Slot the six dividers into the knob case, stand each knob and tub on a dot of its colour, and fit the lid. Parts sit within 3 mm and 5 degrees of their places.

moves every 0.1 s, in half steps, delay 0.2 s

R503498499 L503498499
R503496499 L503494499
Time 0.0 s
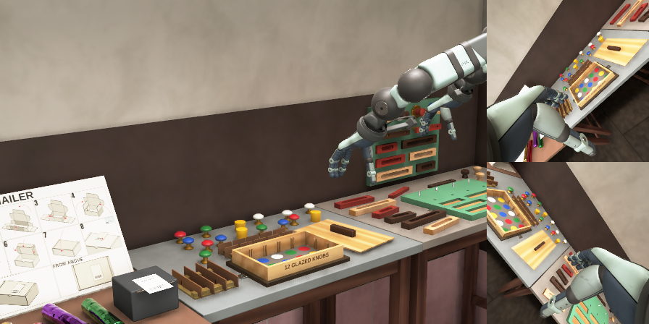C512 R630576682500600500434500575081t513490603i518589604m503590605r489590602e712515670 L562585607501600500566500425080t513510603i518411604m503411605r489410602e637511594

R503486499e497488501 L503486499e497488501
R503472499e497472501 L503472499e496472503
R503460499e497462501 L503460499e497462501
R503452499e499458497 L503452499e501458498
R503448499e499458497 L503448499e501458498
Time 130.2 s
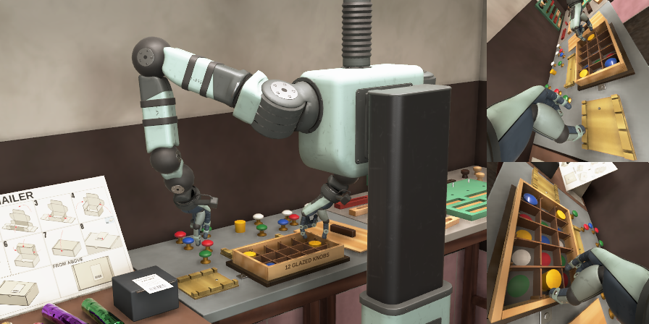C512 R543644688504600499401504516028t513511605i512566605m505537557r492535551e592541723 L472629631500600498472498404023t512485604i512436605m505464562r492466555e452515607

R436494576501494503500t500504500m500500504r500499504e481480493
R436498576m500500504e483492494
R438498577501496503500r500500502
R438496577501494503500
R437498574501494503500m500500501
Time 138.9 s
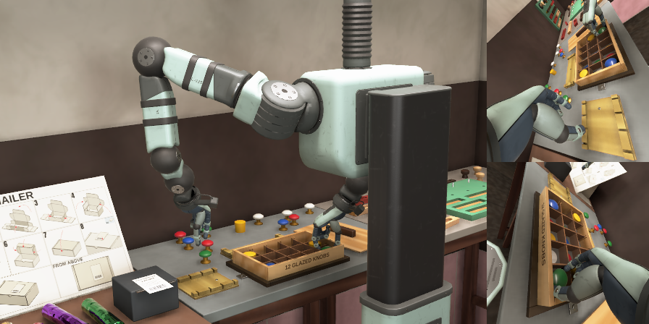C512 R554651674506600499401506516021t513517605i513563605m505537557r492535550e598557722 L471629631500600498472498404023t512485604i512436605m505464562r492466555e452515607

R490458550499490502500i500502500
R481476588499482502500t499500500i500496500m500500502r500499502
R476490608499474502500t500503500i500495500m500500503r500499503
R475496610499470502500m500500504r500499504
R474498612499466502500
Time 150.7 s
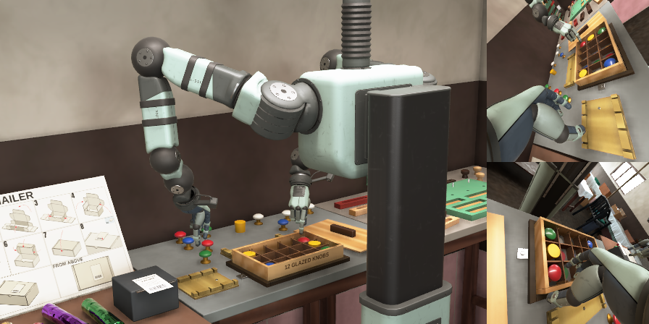C512 R539643703501600506471506405038t513504605i513572606m505537557r492535550e570530714 L471629631500600498472498404023t512485604i512436605m505464562r492466555e452515607

R486498600496566503500t500509500i500496500
R487498598498570504500i500498500m500500502r500500502
R489498594499570502500
R489498594499570502500m500500501r500500501
R487500598498570504500
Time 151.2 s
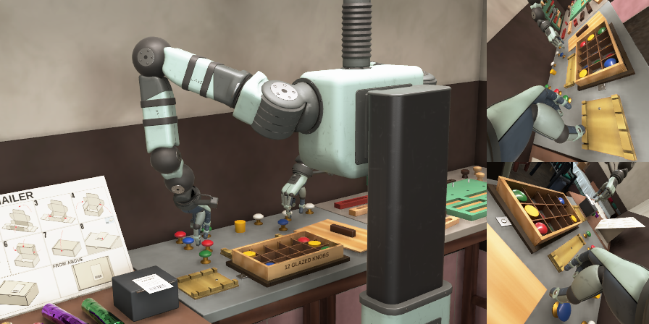C512 R535642731502600502420503440024t513514605i513565606m505537561r492534555e586537721 L471629631500600498472498404023t512485604i512436605m505464562r492466555e452515607

R486500600498568504500
R486502600501562503500
R487506593501552503500
R491514571499536502500
R493518543500522500500
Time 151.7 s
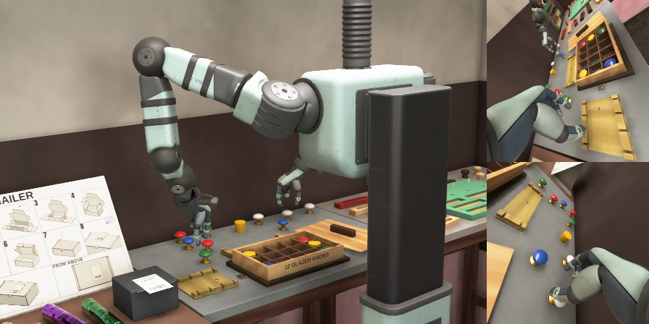C512 R531643759500600500400500496024t513514605i513564606m505537562r492534555e591548722 L472629631500600498472498404023t512485604i512436605m505464562r492466555e452515607

R497512521502512501500
hold
hold
hold
hold
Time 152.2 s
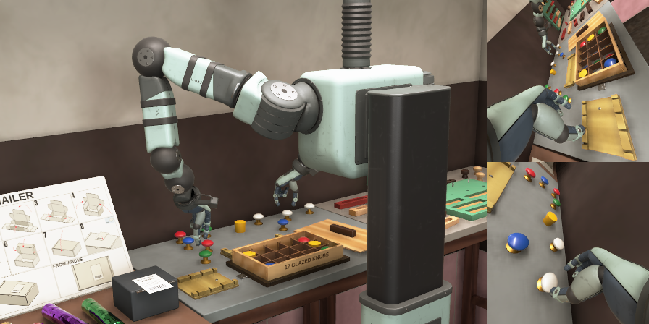C512 R530646765500600500400500507024t513514605i513564606m505537562r492534555e590554721 L471629631500600498472498404023t512485604i512436605m505464562r492466555e452515607

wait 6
R502496496
hold
hold
hold
R504514495t500498500i500502500
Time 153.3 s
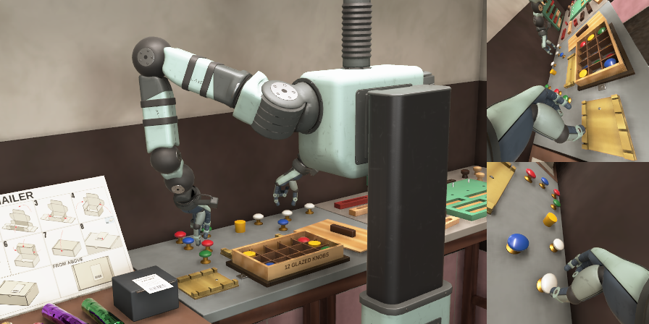C512 R530646765500600500400500507024t513514605i513564606m505537562r492534555e590553722 L471629631500600498472498404023t512485604i512436605m505464562r492466555e452515607

R505530494t500496500i500504500
R505536494499498497500
R504530497
R502518496500500500500
hold
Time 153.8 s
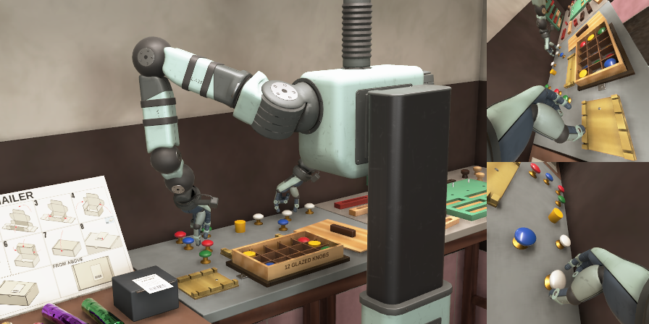C512 R531653764501600500400501506029t513511605i513568606m505537562r492534555e588561720 L471629631500600498472498404023t512485604i512436605m505464562r492466555e452515607

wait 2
Rt500503500i500499500
Rt500506500i500495500
hold
Rt500505499i500495499
Rt500505499i500494499
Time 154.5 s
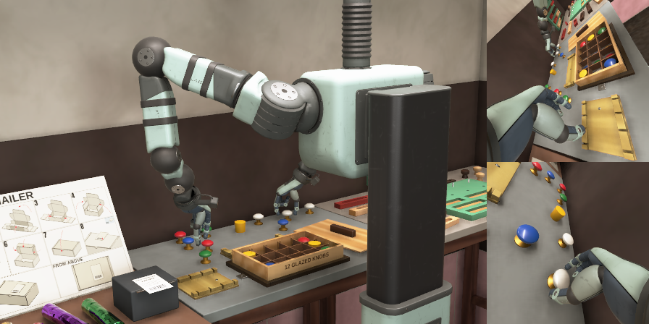C512 R531654764501600500400501507025t513514605i513566606m505537562r492534555e588562719 L471629631500600498472498404023t512485604i512436605m505464562r492466555e452515607

Rt500505500i500494500
Rt500499500i500499500
Rt500504499i500496499m500500499r500500499
R501494498m500500497r500500498
R503470499t500507499i500495499
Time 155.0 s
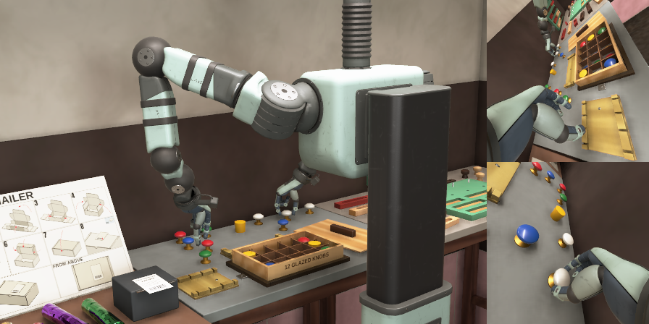C512 R531654764501600500400501507020t513517605i513561605m505537562r492534555e588562719 L471629631500600498472498404023t512485604i512436605m505464562r492466555e452515607

R501444494m500500497r500500498
R497428470m500500498r500500498e518416517
R492430441500502500500t500505499m500500498r500500498e525408514
R485450414
R481478394
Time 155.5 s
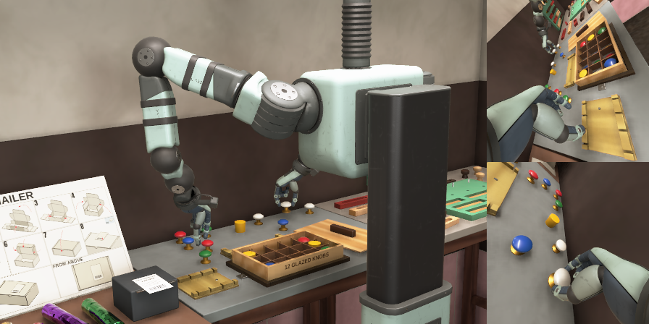C512 R530642760500600500400500507018t513518604i512561605m505537558r492534552e592543723 L471629631500600498472498404023t512485604i512436605m505464562r492466555e452515607

R478494386500502500500i501494499m500500499r500501499
R476498385
R478500386498502499500
R480500387498502499500
R477498388500502500500e468500492
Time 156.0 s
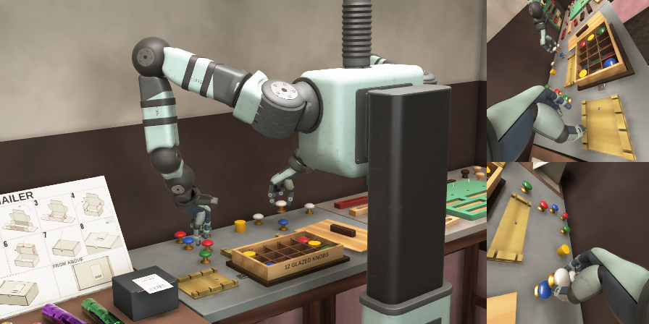C512 R524638731500600500400500509018t512518604i512561605m506537557r492535551e590533722 L471629631500600498472498404023t512485604i512436605m505464562r492466555e452515607

R477498388500504500500
R479498389
R479498389499502502500
R479500389499502502500
R479500389500504500500
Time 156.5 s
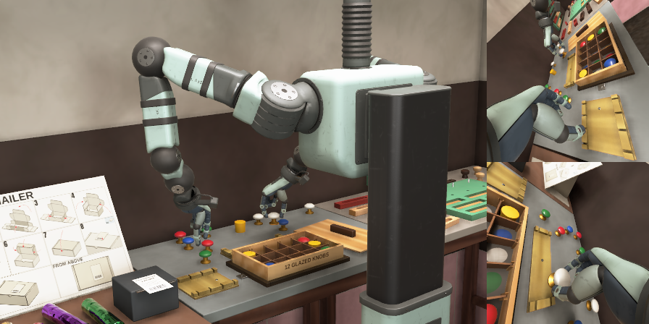C512 R516637697500600500401500512018t512518604i512561605m506537556r492535551e578533718 L471629631500600498472498404023t512485604i512436605m505464562r492466555e452515607

R478498391
R478498391500502500500e425520454
R478502391e427530448
R482506397500502500500e429536445
R486514421
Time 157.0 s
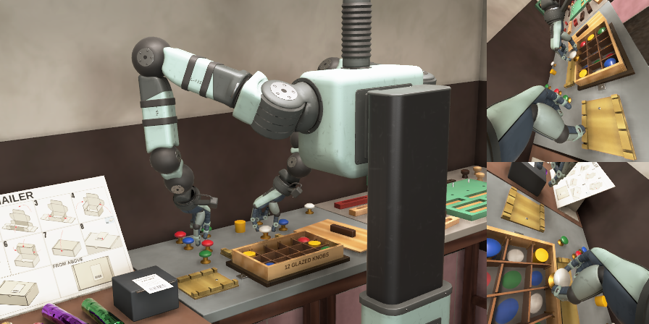C512 R510638670500600500401501514018t512518604i512561605m506537556r492535551e558538707 L471629631500600498472498404023t512485604i512436605m505464562r492466555e452515607

R491518447
R497512474
hold
hold
hold
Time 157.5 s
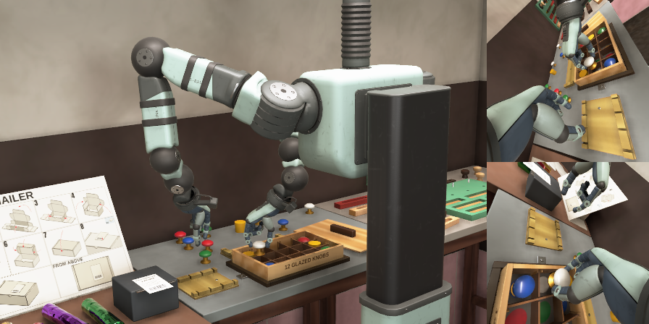C512 R507641654501600500401501515018t512518604i512561605m506537556r492535551e549545698 L471629631500600498472498404023t512485604i512436605m505464562r492466555e452515607

hold
hold
hold
hold
hold
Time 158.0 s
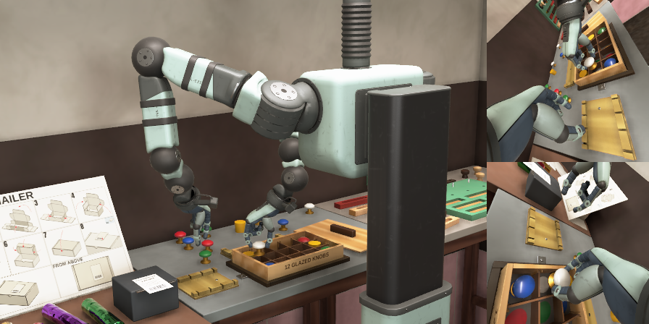C512 R507641654501600500401501515018t512518604i512561605m506537556r492535551e549545698 L471629631500600498472498404023t512485604i512436605m505464562r492466555e452515607

hold
hold
R504500502
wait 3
R504514502
R505530503501502503500
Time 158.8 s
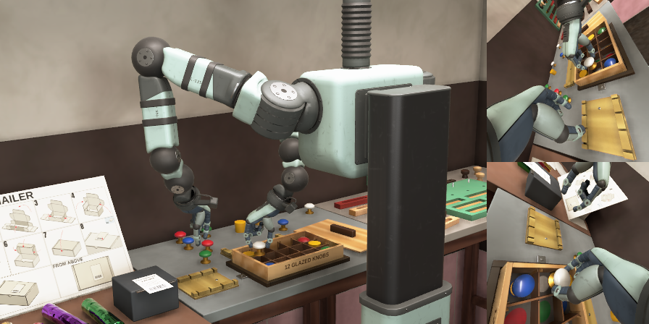C512 R507641654501600500401501515018t512518604i512561605m506537556r492535551e549545699 L471629631500600498472498404023t512485604i512436605m505464562r492466555e452515607

R505532503
R504526502
R504520500
R502516501
hold
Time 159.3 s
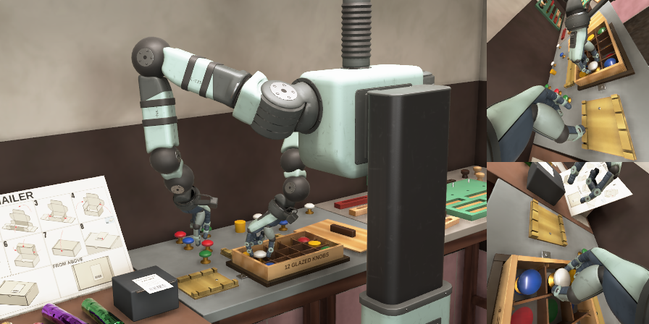C512 R507649655500600500401500516018t512518604i512561605m506537556r492535551e549550698 L471629631500600498472498404023t512485604i512436605m505464562r492466555e452515607

hold
hold
Rt501504500i501496500
Rt500501500i500499500
Rt500499500i500501500
R504502500
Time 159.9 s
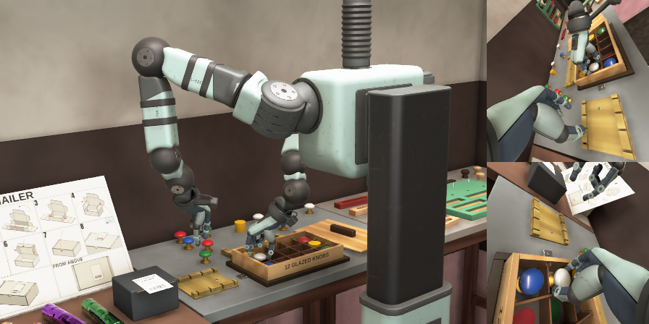C512 R507650655500600500401500516019t512518604i513561605m506537556r492535551e549550698 L471629631500600498472498404023t512485604i512436605m505464562r492466555e452515607

Rt500499500i500501500
Rt500498500
R504498502i500501500
R504478506t500497500
R506460516
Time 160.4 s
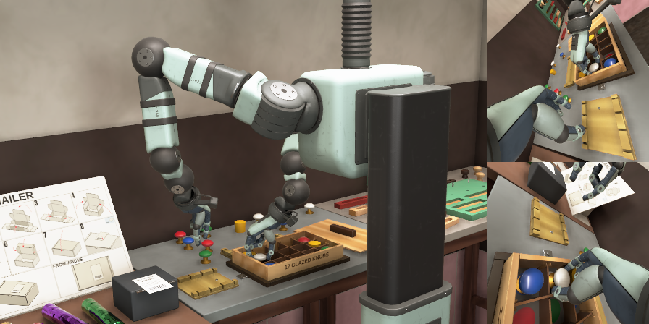C512 R507650655500600500401500516020t512517604i512563605m506537556r492535551e549550698 L471629631500600498472498404023t512485604i512436605m505464562r492466555e452515607

R515462549500502500500m500500503r500499502e532460539
R521476583t501499500m500500504r500499503
R523488601498502499500m500500505r500499504
R524496604
R524498604500504500500
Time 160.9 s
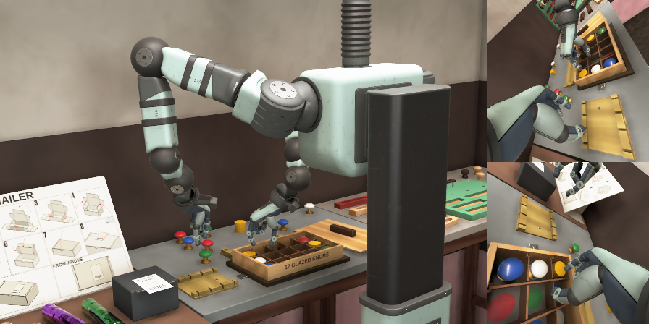C512 R511643672500600500402500517023t512514604i512564605m506536560r492534553e559540708 L471629631500600498472498404023t512485604i512436605m505464562r492466555e452515607

R522498603i500501500r500500501e564486539
R523498601500504500500
R525500602m500500501
R524500604500504500500
R524500604
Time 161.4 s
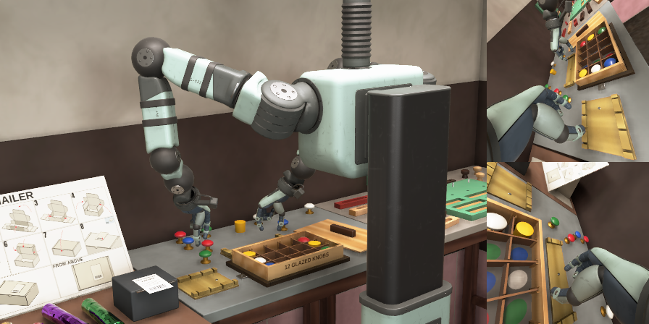C512 R517642697500600500402501520024t513514604i512564605m506537562r492534555e576535717 L471629631500600498472498404023t512485604i512436605m505464562r492466555e452515607

R524498604502504501500
R523498601
R522502599500502500500
R522508594500504500500
R517514572
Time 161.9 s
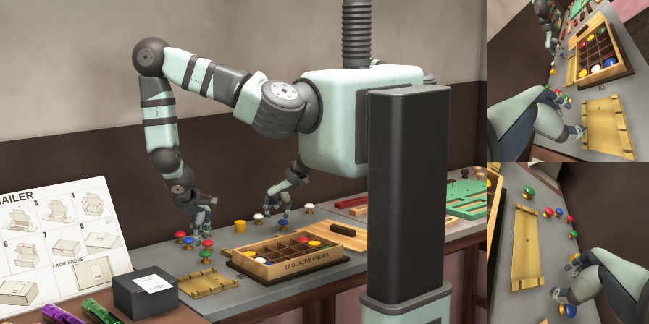C512 R523643726500600500403500523024t513514604i512565605m506536563r492534555e586535721 L471629631500600498472498404023t512485604i512436605m505464562r492466555e452515607

R512518545
R508512521
hold
R501498498
hold
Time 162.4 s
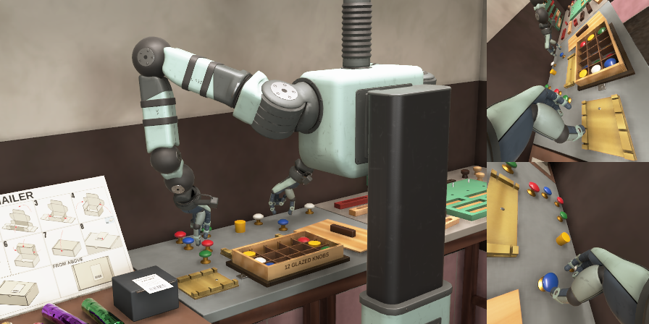C512 R526646741500600500403500524024t513514604i512565605m506536563r492534555e588540722 L471629631500600498472498404023t512485604i512436605m505464562r492466555e452515607

hold
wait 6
R499498497
hold
hold
hold
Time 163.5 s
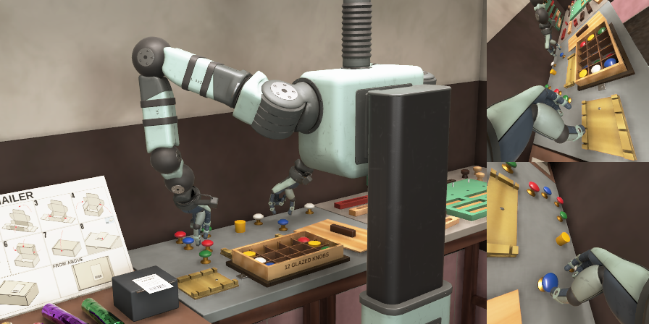C512 R526646741500600500403500524024t513514604i512565605m506536563r492534555e587540722 L471629631500600498472498404023t512485604i512436605m505464562r492466555e452515607

R504514497499500502500t500496500i500504500
R505530498
R505536498
R504530497
R501518498
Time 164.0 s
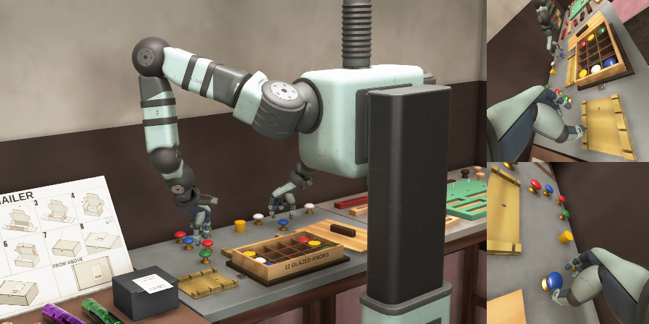C512 R526651740500600500403500524029t512511604i512568605m506537563r492534555e587544722 L471629631500600498472498404023t512485604i512436605m505464562r492466555e452515607

R501506498500500500500
hold
R503498499
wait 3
R504498502
hold
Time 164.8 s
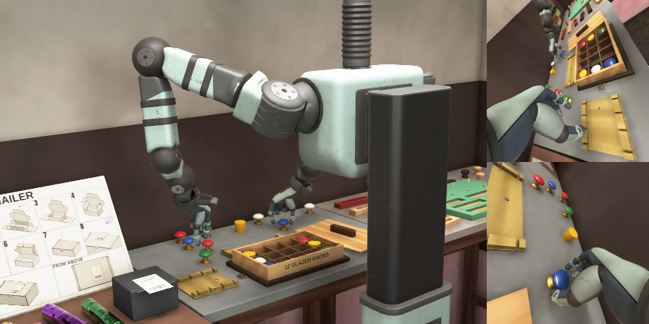C512 R526654740500600500403500524029t512510604i512568605m506537563r492534555e586547721 L471629631500600498472498404023t512485604i512436605m505464562r492466555e452515607

R503498499
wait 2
Rt500504500i500496500
Rt500506500i500495500
Ri500495500
Rt500504500i500495500
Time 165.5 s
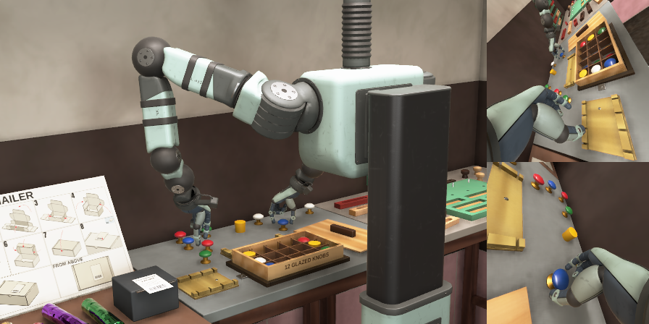C512 R526654741500600500403500524024t513514604i512565605m506537563r492534555e586547721 L471629631500600498472498404023t512485604i512436605m505464562r492466555e452515607

Rt500503500i500495500
Rt500503500i500495500
Rt500499500i500499500
Rt501504500i501496499m500500499r500500499
R501484498m500500497r500500498
R501460498t501506499i501495499r500500497e514468504
R502438486t500505499m500500497
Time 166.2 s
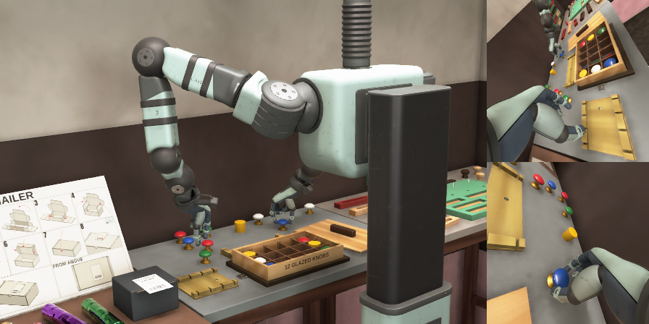C512 R526654740500600500403500524020t513516604i513560605m506537562r492534555e586546721 L471629631500600498472498404023t512485604i512436605m505464562r492466555e452515607

R503428460500498500500m500500497r500500498
R504440431r500501498
R502466406500498500500m500500498
R504486393500496500500
R503496391500494500500
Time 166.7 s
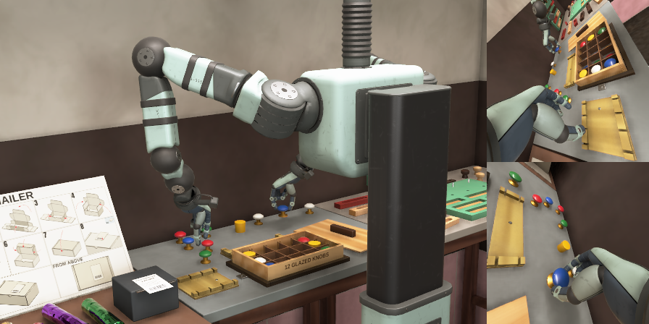C512 R526638730500600500403500524019t513517604i513560605m506537558r492534551e589531721 L472629631500600498472498404023t512485604i512436605m505464562r492466555e452515607

R503498391
R503500389498496499500e470508493
R505500390498494499500e465516490
R504498392e456516486
R502500393500496500500e445520481
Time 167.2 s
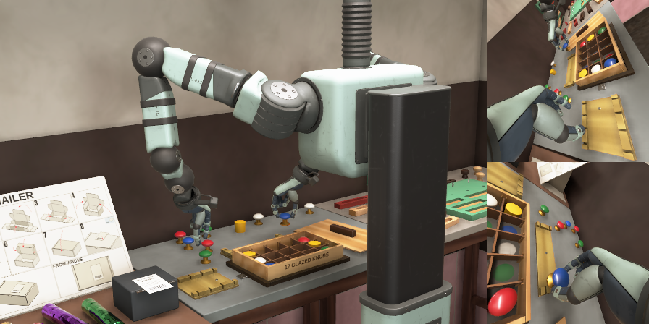C512 R527638699500600499402500519019t513517604i513560605m506537557r492535551e582531719 L471629631500600498472498404023t512485604i512436605m505464562r492466555e452515607

R504504393500496500500
R503510409500496500500
R503518437
R504518464
hold
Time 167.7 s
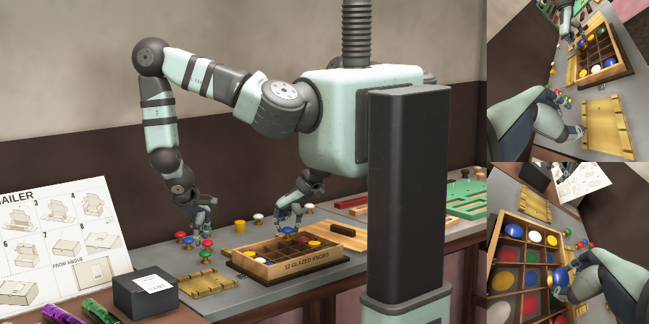C512 R527640671500600499401500516019t513517604i513560605m506537557r492535551e567538713 L471629631500600498472498404023t512485604i512436605m505464562r492466555e452515607

R504502497
hold
hold
hold
hold
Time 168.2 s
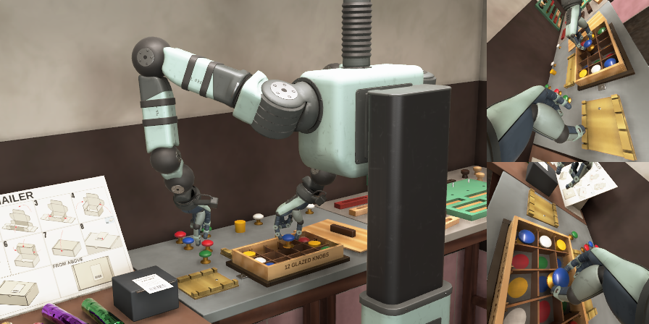C512 R527641669500600499401500516019t513517604i513560605m506537557r492535551e566540712 L471629631500600498472498404023t512485604i512436605m505464562r492466555e452515607

R502498501
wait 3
R502512501
R502526501
R504532500
R504532500
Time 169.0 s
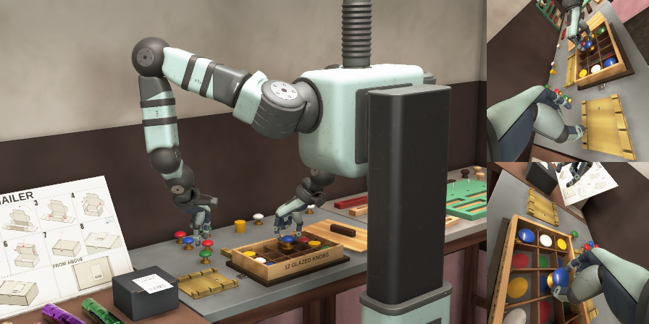C512 R527644669500600499401500516019t513517604i513560605m506537557r492535551e565542712 L471629631500600498472498404023t512485604i512436605m505464562r492466555e452515607

R503526499
R503520499502500501500
R503514499
R503510499
R504506500
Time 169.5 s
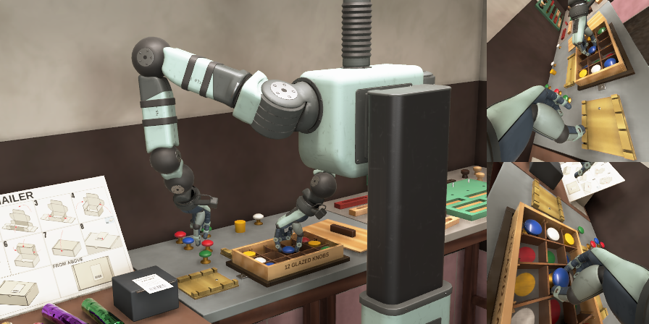C512 R527651669500600500401500516019t513517604i513560605m506537557r492535551e564548711 L471629631500600498472498404023t512485604i512436605m505464562r492466555e452515607

hold
hold
Rt500502500i500497500
R503500499t500501500i500499500
Rt500499500i500500499
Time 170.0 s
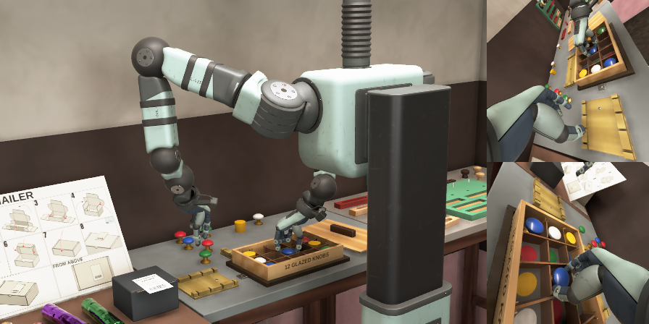C512 R527652669500600500401500516019t514518604i513561605m506537557r492535551e564549711 L471629631500600498472498404023t512485604i512436605m505464562r492466555e452515607

Ri500500499
Rt499498500i500501500
hold
R503494499t499497500
R502472501t500497500
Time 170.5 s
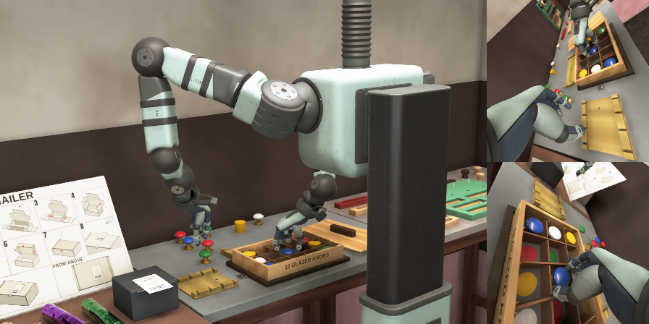C512 R527652669500600500401500516020t514517604i513563605m506537557r492535551e564549711 L471629631500600498472498404023t512485604i512436605m505464562r492466555e452515607

R498452508t500497500
R481454540i500501500m500500502r500500502e522446515
R465470574500498500500m500500504r500499503e533448520
R454484593500496500500t499500500m500500504r500499504e530460516
R452494599500496500500i500501500m500500503
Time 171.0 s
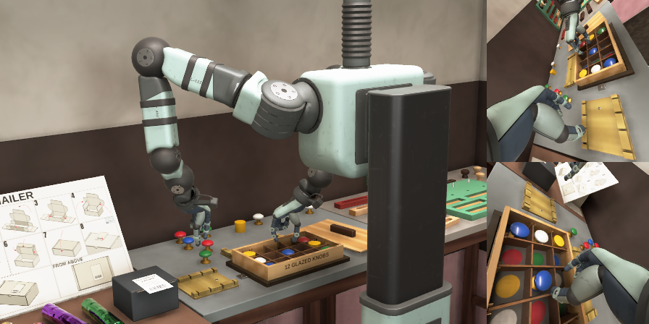C512 R522643678500600500401500515023t513514604i513563605m506536559r492534552e568539714 L471629631500600498472498404023t512485604i512436605m505464562r492466555e452515607

R452498599500496500500m500500502
R452498597500496500500
R452498597499496502500
R451498596499496502500
R452498597500496500500
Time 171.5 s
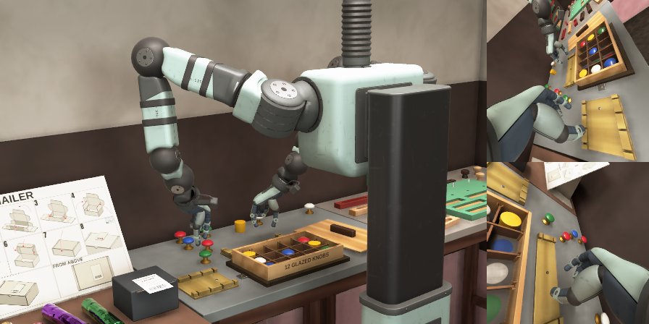C512 R509642706500600500401500511023t512514604i513564605m506536562r492534555e571535716 L471629631500600498472498404023t512485604i512436605m505464562r492466555e452515607

R452500597500496500500
R453502595502496501500
R454502589
R465506570
R478512547499498502500
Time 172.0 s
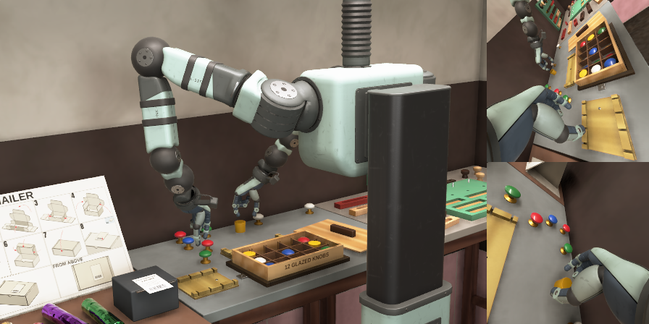C512 R495643732500600500400500508023t512514604i513564605m506536562r492534555e567545713 L471629631500600498472498404023t512485604i512436605m505464562r492466555e452515607

R491508524
R499500506502500501500
R502496501
hold
hold
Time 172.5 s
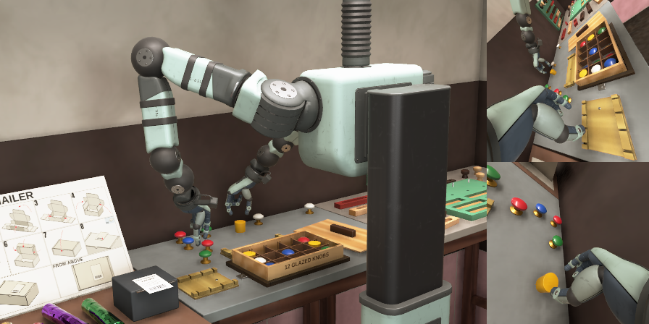C512 R492645739500600500400500507023t512514604i513564605m506536562r492534555e565552711 L471629631500600498472498404023t512485604i512436605m505464562r492466555e452515607

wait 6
R504498497
hold
hold
hold
R505512498t500496500i500504500
R506528496
R506534496
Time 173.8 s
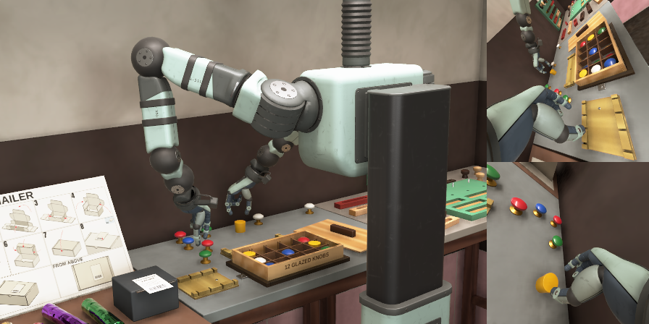C512 R492646739500600500400500507024t512514604i513565605m506536562r492534555e564553711 L471629631500600498472498404023t512485604i512436605m505464562r492466555e452515607

R504530497
R504518497
hold
R503498499
hold
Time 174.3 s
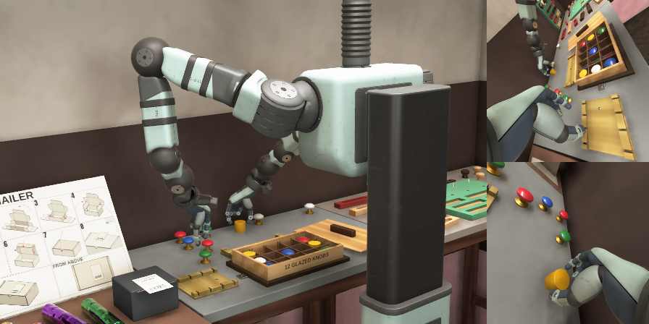C512 R492653738500600500400500507029t512511604i513568605m506536562r492534555e564559709 L471629631500600498472498404023t512485604i512436605m505464562r492466555e452515607

hold
Rt500502500i500498500
Rt500505500i500495500
hold
Rt500505500i500495500
Rt500504500i500495500
Ri500495500
Rt500503500i500495500
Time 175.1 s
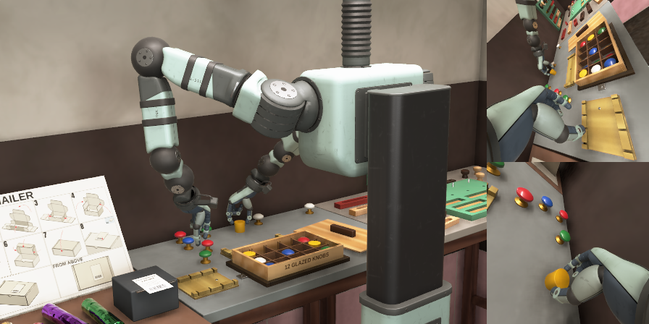C512 R492653738500600500400500507020t512516604i513561605m506536562r492534555e564559709 L471629631500600498472498404023t512485604i512436605m505464562r492466555e452515607

Ri500497499
R504494500t501504500i501496499m500500498r500500498
R504470500t501506499i501495499m500500497
R504444495r500500497
R517430473t500506499m500500497e522420528
R535432444498502499500r500500498e532406526 Le503502504
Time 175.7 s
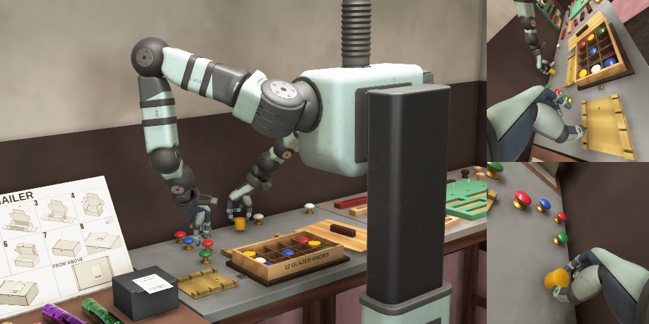C512 R493645738500600500400500507019t513517604i513560605m506536559r492534552e565552711 L471629631500600498472498404023t512485604i512436605m505464562r492466555e452515607

R547452418e530416516
R554478404500502500500e524442509
R557494397500504500500m500500499r500501499
R558500395498504499500
R558502395
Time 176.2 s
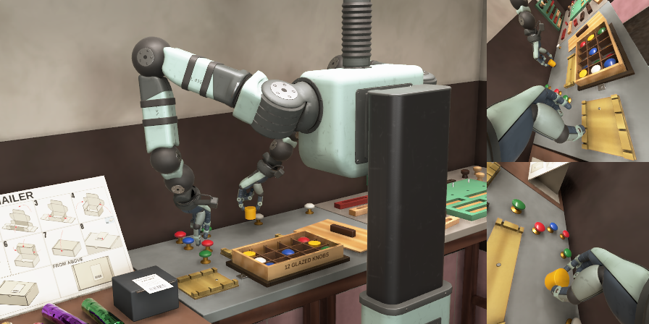C512 R504636716500600500400499510019t513517604i513560605m506537557r492534551e573532716 L471629631500600498472498404023t512485604i512436605m505464562r492466555e452515607

R557500397500502500500
R557498397500504500500e498500499
R557498397500504500500
R556500398498504499500
R556500398
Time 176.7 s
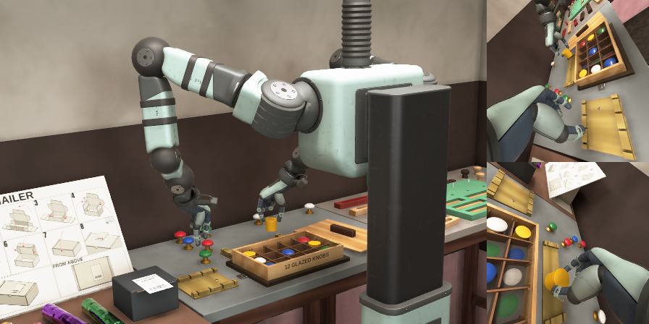C512 R519636688500600500401500513019t513517604i513560605m506537557r492535550e572530715 L471629631500600498472498404023t512485604i512436605m505464562r492466555e452515607

R556502400500502500500
R553508406
R541514426500502500500
R527518451
R515514476
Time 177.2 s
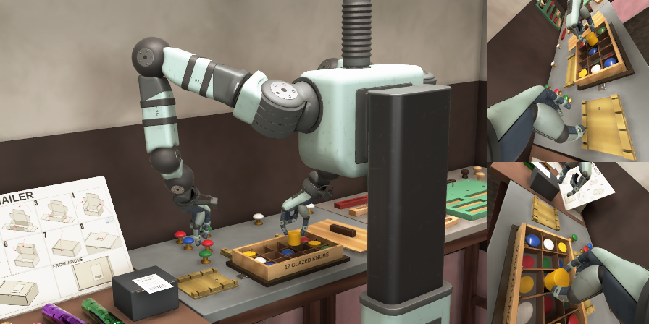C512 R533639661500600499401500516019t513517604i513560605m506537557r492535550e562539710 L471629631500600498472498404023t512485604i512436605m505464562r492466555e452515607

hold
hold
hold
hold
hold
